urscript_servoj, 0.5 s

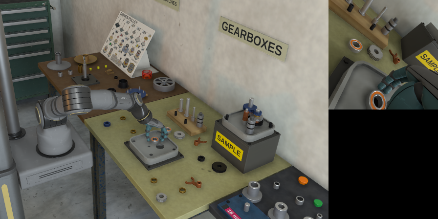R joints 92 53 83 131 -103 46 74, 444 -124 41, -3 -1 -100, 94 -35 -3, 44, tips 13 12 105, 20 67 106, 5 69 105. Torso joints 538. Base. Camera -259 -1198 947, 49 71 -51, 84 -54 6
servoj([1.6045, 0.9293, 1.4486, 2.2790, -1.8002, 0.7959, 1.2856])
rq_move(116)
set_thumb([0.013, 0.012, 0.105])
set_index([0.020, 0.067, 0.106])
set_middle([0.005, 0.069, 0.105])
set_torso([0.538])
set_base([0.000, 0.000, 0.0000])

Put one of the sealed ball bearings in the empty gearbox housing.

servoj([1.6521, 0.9121, 1.5031, 2.2927, -1.7676, 0.7864, 1.2693])
set_thumb([0.013, 0.011, 0.105])
set_index([0.020, 0.068, 0.105])
set_middle([0.005, 0.068, 0.105])
set_base([0.000, 0.000, -0.0002])
